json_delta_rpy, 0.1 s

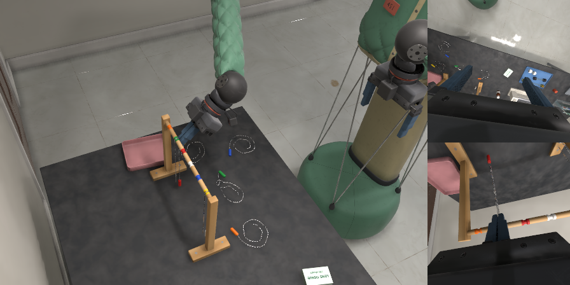R 1009 46 234, 71 -5 -71, 8 100 0, 1. L 638 376 449, 0 0 -100, 0 100 0, 110. Camera 1383 794 1145, -37 -57 -74, -86 50 4

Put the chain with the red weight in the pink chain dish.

{"right": {"grip": 0.00}}
